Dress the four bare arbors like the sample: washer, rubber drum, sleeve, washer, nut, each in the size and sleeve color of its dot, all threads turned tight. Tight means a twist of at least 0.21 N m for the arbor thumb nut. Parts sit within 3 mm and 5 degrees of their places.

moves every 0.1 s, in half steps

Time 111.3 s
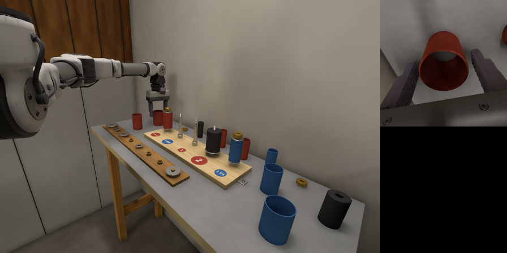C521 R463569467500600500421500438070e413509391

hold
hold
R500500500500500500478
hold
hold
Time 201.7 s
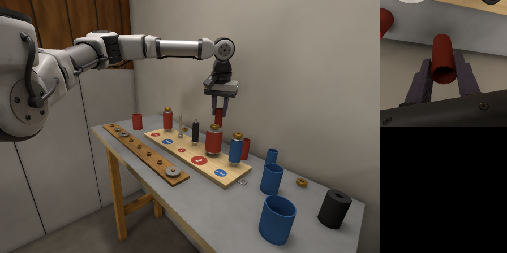C521 R529545406507598517407500538029e435492391

R442448483497466501500
R437456483500466500500
R433462483500466500500e445478489
R439472484500470500500
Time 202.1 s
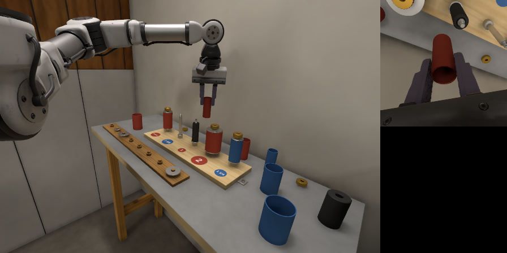C521 R516535402503598518401500514029e424485389

R449488486499474502500
R467510491499482502500
R484526497500490500500
R496532500500494500500
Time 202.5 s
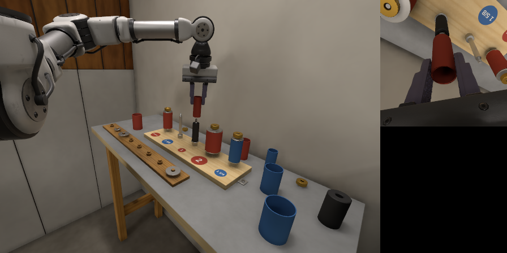C521 R508536400500598518400500499029e418484387

R500526500
R501514498
hold
hold
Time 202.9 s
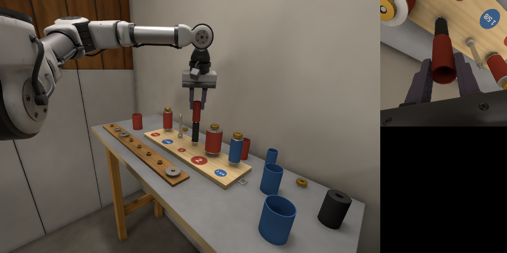C521 R508540400499598518400500498029e418486388

hold
R501502503
R501504503
R500506500
R500508500
